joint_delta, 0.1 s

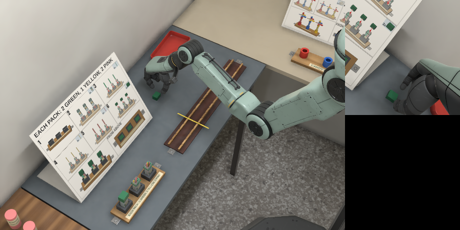R joints 21 24 82 10 -71 -16, 708 -184 48, 0 0 -100, 100 -9 0, 16, tips 20 31 149, 20 81 150, 8 53 89, -13 48 79. Torso joints 676. Base. Camera 132 928 1449, 26 -57 -78, -90 -43 1

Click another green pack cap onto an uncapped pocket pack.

R493494488499519500500t500500500i500500500m500499500r500501499 B500500500
